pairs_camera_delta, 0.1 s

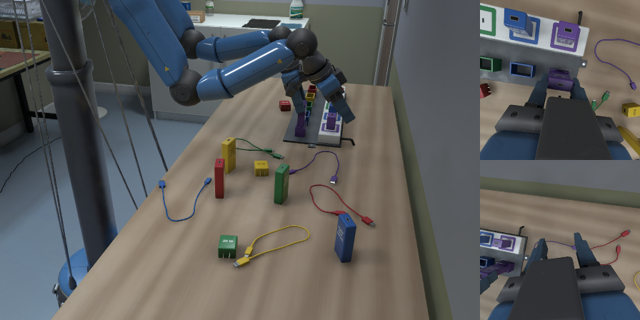R 277 -126 1164, 57 69 44, 9 48 -87, 55. L 197 -174 1418, 33 87 37, -24 46 -86, 45. Base. Camera 1478, 0 -88 -48

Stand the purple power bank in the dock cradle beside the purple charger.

R: position x=+0 y=+0 z=+0 rotation rx=+0.1 ry=+0.1 rz=+0.0 | L: position x=+0 y=+11 z=+6 rotation rx=+0.0 ry=+0.0 rz=-0.1 grip=-10 | base forward=+0 left=+0 turn_left=+0.0
